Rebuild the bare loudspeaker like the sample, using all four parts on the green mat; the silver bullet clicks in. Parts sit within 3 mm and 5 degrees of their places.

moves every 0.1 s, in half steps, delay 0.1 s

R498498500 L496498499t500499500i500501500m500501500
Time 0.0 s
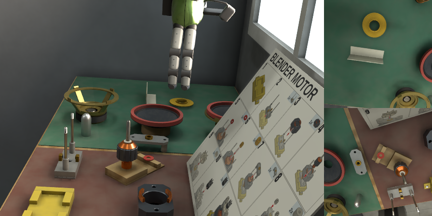C520 R515553453504600503484503401126t500425646i512574647m488574647e423499428 L518553552508600501508500400126t500575645i512426647m488426647e428484550

L486498505500498498500t500491500i500509500m500509500
L468498515501498494500t500488500i500512500m500512500
L440498526501494486500t500489500i500511500m500511500
L415498537503492480500t500489500i500511500m500511500
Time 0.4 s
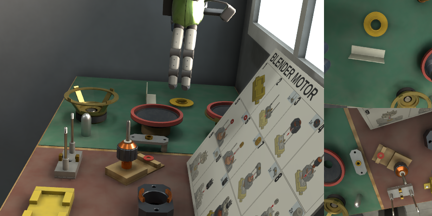C520 R515553453503600503484503401126t500425646i512574647m488574647e423499428 L514553553511599501510500400109t500564646i512438647m488438647e422490550

L394500544504488474500t500489500i500511500m500511500
L383500549505486470500t500489500i500511500m500511500
L383516549506484467500t500489500i500511500m500511500
L391540547506484467500t500489500i500511500m500511500
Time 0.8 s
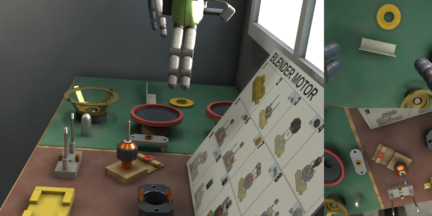C520 R514553453503600503484503401126t500425646i512574647m488574647e423499428 L498553561526596505517501401082t500550646i512451647m488451647e399505548

L408566539506486468500t500489500i500511500m500511500
L429584530505488470500t500489500i500511500m500511500
L450584521506490477500t500489500i500512500m500512500
L466574512504492484500t500499500i500501500m500501500
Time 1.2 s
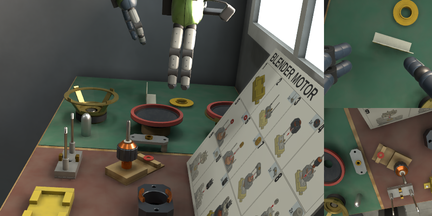C520 R515553453503600503484503401126t500425646i512574647m488574647e423499428 L486565567541591510524500403055t500537646i512464647m488464647e380512543

L477552509t500487497i500510498m500510498
Lt500495500i500505500m500505500
L494512501t500487497i500510498m500510498
Lt500475492i500521495m500521495
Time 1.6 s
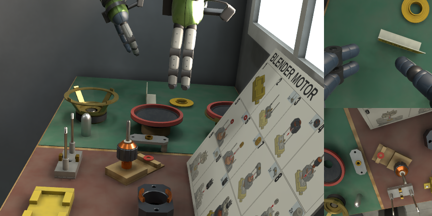C520 R515553453503600503484503401126t500425646i512574647m488574647e423499428 L484571568544589511526500403039t500528645i512472646m488472646e376513542

Lt500502501i500499501m500499501
hold
hold
hold
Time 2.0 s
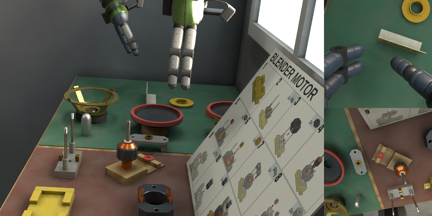C520 R515553453503600503484503401126t500425646i512574647m488574647e423499428 L484572568544589512526500403036t500526645i512474647m488474647e376513542

hold
L496496499
hold
hold
hold
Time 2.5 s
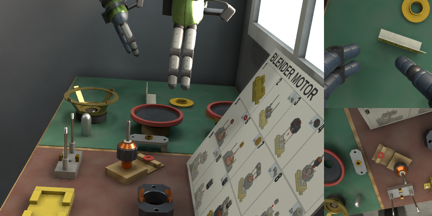C520 R515553453503600503484503401126t500425646i512574647m488574647e423499428 L483571568544589512526500403041t500530646i512471647m488471647e376513542

hold
B500496498
B500484494
B500469489
B500457485
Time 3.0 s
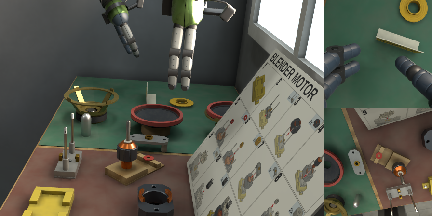C520 R515553449504600502483502402126t500425646i512574647m488574647e423499420 L485572563544589510525499403041t500530646i512471647m488471647e378513535

B500449482
B500445480
B500446480
B500454483
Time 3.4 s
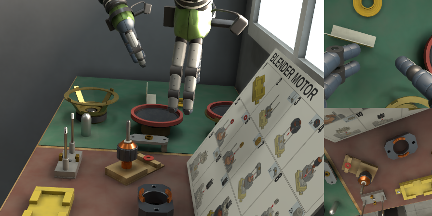C520 R515553419504600503478503403126t500425646i512574647m488574647e422499400 L491571535544589509520500402041t500530646i512471647m488471647e382513516

B500466488
B500480492
hold
hold
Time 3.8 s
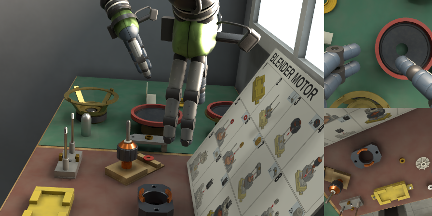C520 R514553395504600503474504404126t500425646i512574647m488574647e420499381 L495571513545589508516500401041t500530646i512471647m488471647e385513499

hold
hold
hold
hold
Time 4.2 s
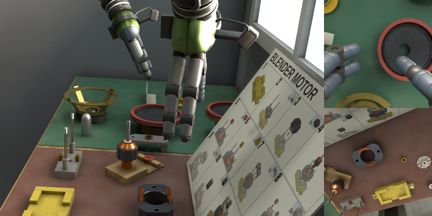C520 R514553398504600502474503404126t500425646i512574647m488574647e421499382 L495572515545589507516500401041t500530646i512471647m488471647e385513500

hold
hold
hold
hold
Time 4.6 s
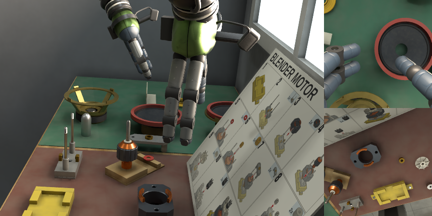C520 R514553396504600502474503404126t500425646i512574647m488574647e421499381 L495571514545589507516500401041t500530646i512471647m488471647e385513499

hold
hold
hold
hold
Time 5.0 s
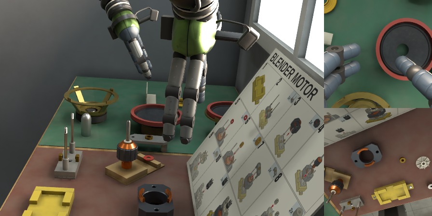C520 R514553397504600502474503404126t500425646i512574647m488574647e421499382 L495571514545589507516500401041t500530646i512471647m488471647e385513499

hold
hold
Re504508501 Le502510500
R498496500e504514501 L498498500e502518500
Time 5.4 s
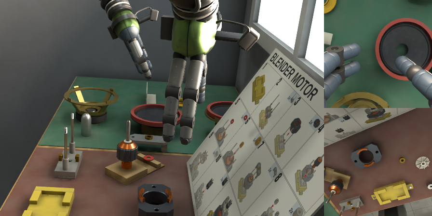C520 R514553397504600502474503404126t500425646i512574647m488574647e421499382 L495571514545589507516500401041t500530646i512471647m488471647e385513499

Re504522501 Le502524500
Re506524501 L498496500e502528500
Re506528501 Le502532500
Re506532499 Le502536500
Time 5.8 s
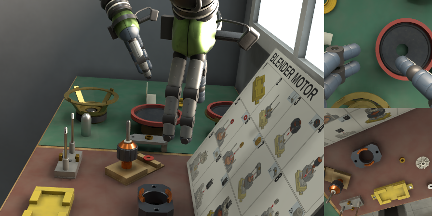C520 R514553397504600502474503404126t500425646i512574647m488574647e421502382 L495571514545589507516500401041t500530646i512471647m488471647e385516499

Re508538499 L498496500e504542501
Re508540499 Le504546501
Re510544499 Le506550501
Re512546500 Le506552503
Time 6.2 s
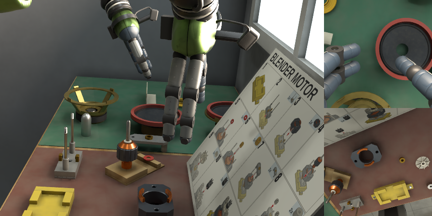C520 R514553397504600502474503404126t500425646i512574647m488574647e421508381 L495571514545589507516500401041t500530646i512471647m488471647e385522499

Re512546500 Le508554503
Re514546500 Le510554503
Re514546500 Le512554504
Re516546500 Le512554504
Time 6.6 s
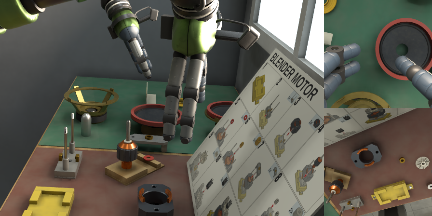C520 R514553397504600502474503404126t500425646i512574647m488574647e423516381 L495571514545589507516500401041t500530646i512471647m488471647e385531499

Re516546500 Le514554504
Re518544501 Le516554504
Re518544499 Le516554504
Re520542499 Le517554506
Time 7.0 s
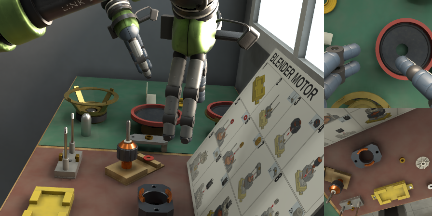C520 R514553397504600502474503404126t500425646i512574647m488574647e425525381 L495571514545589507516500401041t500530646i512471647m488471647e387542500

Re520542499 Le519554507
Re520542499 Le519552507
Re520540499 Le521552507
Re522540499 Le521550507
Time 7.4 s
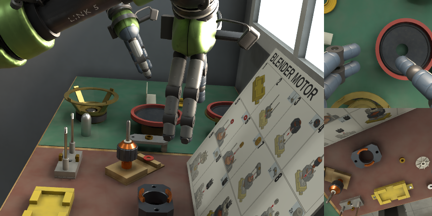C520 R514553397504600502474503404126t500425646i512574647m488574647e427531381 L495571514545589507516500401041t500530646i512471647m488471647e389548501

Re522538499 L498500500e523550507
Re522536499 Le523546507
R498500500e518530499 Le521540507
Re516524500 Le517532506
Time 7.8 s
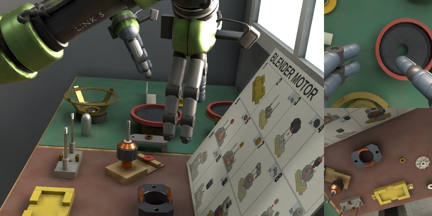C520 R514553397504600502474503404126t500425646i512574647m488574647e430537381 L495571514545589507516500401041t500530646i512471647m488471647e392556502

Re512518500 Le516526504
hold
Re508510499 L498500500e510516503
Le508510503
